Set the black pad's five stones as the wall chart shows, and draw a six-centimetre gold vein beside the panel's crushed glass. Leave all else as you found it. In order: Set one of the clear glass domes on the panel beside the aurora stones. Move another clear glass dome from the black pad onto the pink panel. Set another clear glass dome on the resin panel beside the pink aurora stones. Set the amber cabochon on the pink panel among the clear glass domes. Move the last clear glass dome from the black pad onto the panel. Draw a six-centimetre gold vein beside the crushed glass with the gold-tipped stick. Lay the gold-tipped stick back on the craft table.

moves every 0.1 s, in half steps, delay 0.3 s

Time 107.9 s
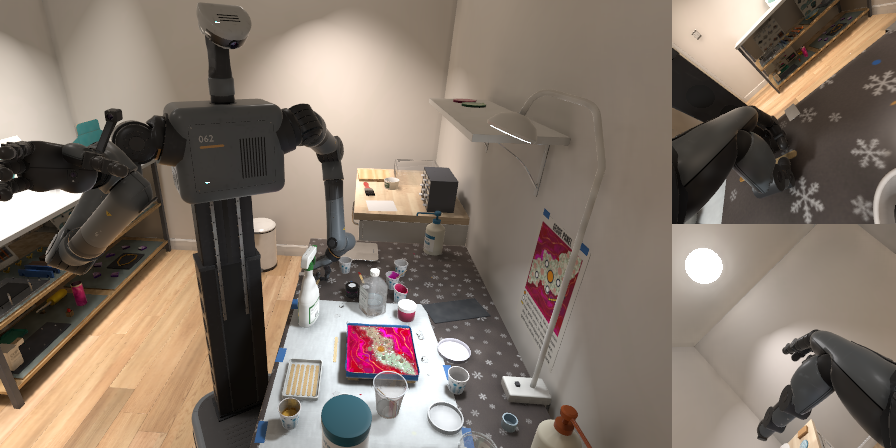C524 R418535366572493431432474432096t517487622i529606623m506607625r482607621e351611450 L487720589500600499600500494002t517468608i525443609m506456575r487460566e497586602

Lt500500499i500501500
Lt501498499i500502498m500500499r500500499
Lt501497498i500502497m500500497r500500497
L500498500t501496499i500504498
L500490500m500500497r500500497
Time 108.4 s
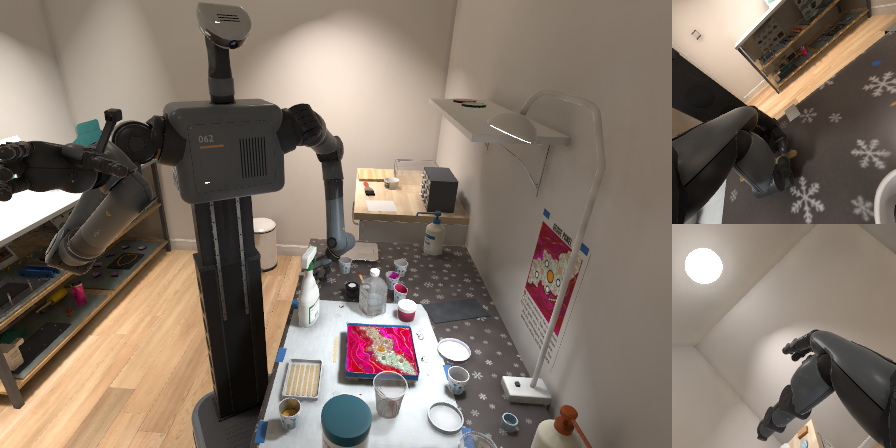C524 R418535366572493431432474432096t517487622i529606623m506607625r482607621e351611450 L487719590500600500600500494000t517467608i524447610m506456575r487460566e497586603

L500482500m500500497r500500497
L500478500m500500497
L500476500m500500497r500499498
L500476500
L500480500
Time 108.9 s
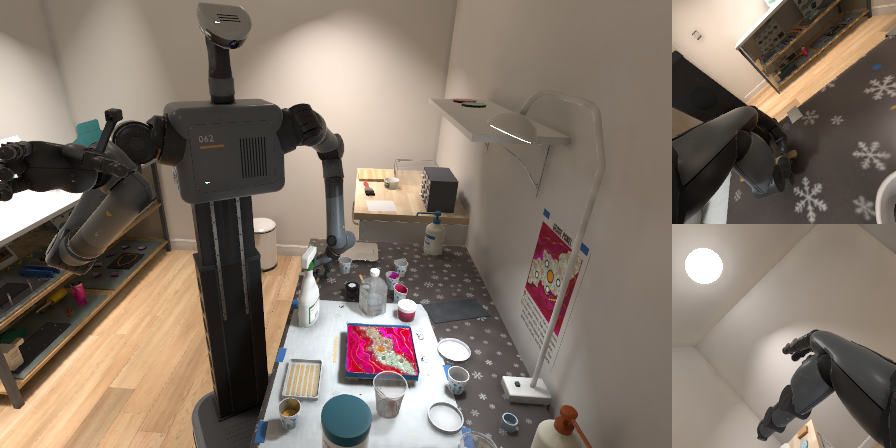C524 R418535366572493431432474432096t517487622i529606623m506607625r482607621e351611450 L487717589500600500600500494000t517467608i524447610m506456571r487460562e497584603

L501490498
hold
hold
L507478490502498501500
L516452474501496502500
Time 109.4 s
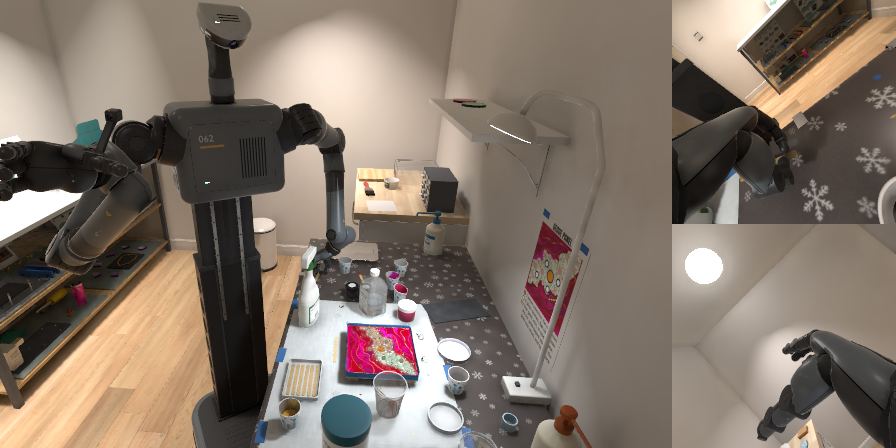C524 R418535366572493431432474432096t517487622i529606623m506607625r482607621e351611450 L487712589500600500600500493000t517467608i524447610m506456568r487459561e498579605

L528440454504490507500
L537438438508482515500
L543440427511478520500
L544442423513476520500
L544446423515474521500
